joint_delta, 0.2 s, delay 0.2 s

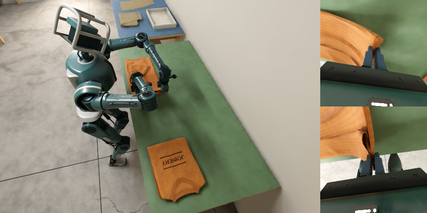R joints 104 21 -110 127 -90 63 -83, 295 -17 954, 0 13 -99, 11 -99 -13, 8. L joints 98 6 -108 78 99 -82 74, 476 0 954, -1 12 -99, 8 -99 -12, 8. Torso joints 423. Base. Camera 286 -869 1943, 12 59 -80, 99 -16 3

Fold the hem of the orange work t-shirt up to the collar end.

R552422605437622562507501 L568598538584530436482499 B500500500
